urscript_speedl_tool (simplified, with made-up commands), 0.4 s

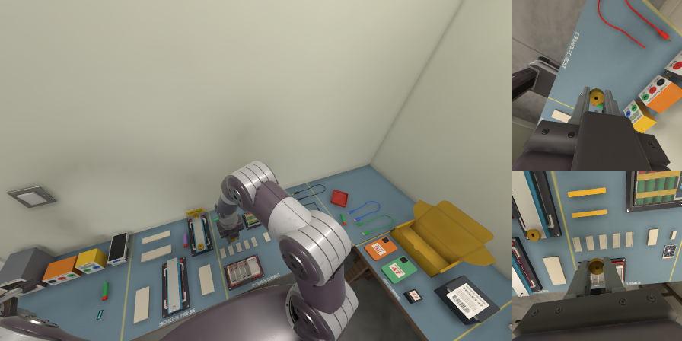R -97 754 374, 1 100 0, 91 -2 42, 26. L -692 727 85, 0 100 0, -65 0 76, 26. Base. Camera 887, 0 69 72, 100 0 0

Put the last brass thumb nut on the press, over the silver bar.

right: speedl(in_tool([0.050, -0.260, 0.048, -0.02, -0.01, -0.56]), a=5)
right: rq_move(199)
left: speedl(in_tool([-0.160, -0.118, -0.005, -0.02, 0.01, -1.76]), a=5)
left: rq_move(199)
set_base([0.000, 0.000, 0.000])
